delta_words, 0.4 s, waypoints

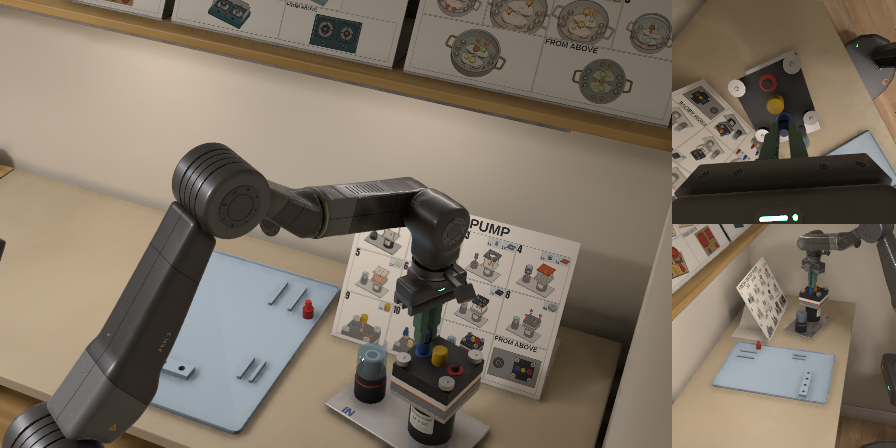R 185 1004 1179, 0 100 0, -84 0 -55, 13. Base. Camera 1219, 2 56 83, 100 -4 0

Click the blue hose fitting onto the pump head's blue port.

R left 1 down 6 away 1 close 12
